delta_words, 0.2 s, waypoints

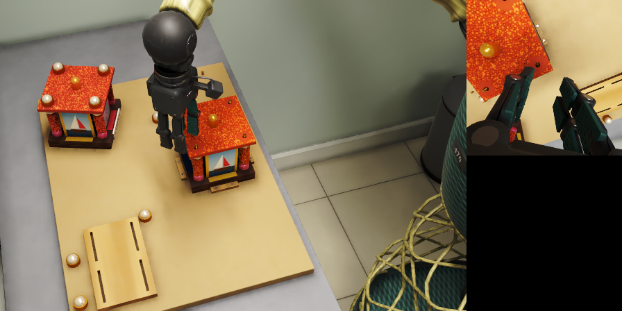R -100 889 811, 1 100 0, -42 0 -91, 40. Camera 1077, 0 76 65, 100 0 0

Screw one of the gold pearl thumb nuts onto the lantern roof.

R left 33 down 23 near 39 tipnear 1 ccw 26
